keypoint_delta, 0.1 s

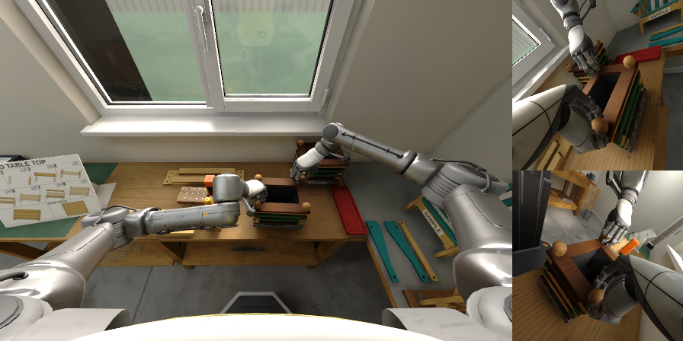R 207 598 472, 1 100 1, -95 1 -32, 27, tips 15 30 134, 25 73 135, 6 74 135, -11 70 132. L 2 597 346, 0 100 -1, -66 -1 -75, 28, tips 15 -29 134, 25 -73 135, 7 -73 135, -12 -70 131. Base. Head 0 49. Camera 787, 0 75 66, 100 0 0

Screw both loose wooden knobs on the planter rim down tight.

R500499501485501511509500486t501502500i500499500m500499500r500498500 L501500498520500509479499496t500501500i500504500m500504500r500501500 B500500500 E499500
